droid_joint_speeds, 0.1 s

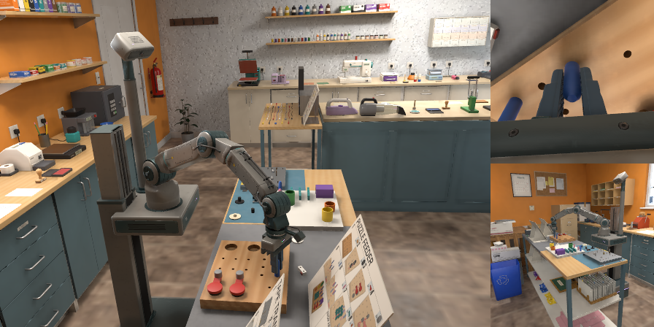R joints 34 58 -15 59 13 64 -17, 563 -441 68, -1 -1 -100, -52 -86 1, 16. Torso joints 531. Base. Camera 593 -1512 814, -10 94 -34, 99 9 -4

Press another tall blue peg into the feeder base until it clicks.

[0.01, 0.04, 0.01, 0.00, 0.00, -0.03, -0.01, 0.91, -0.001, 0.000, 0.000, 0.00]
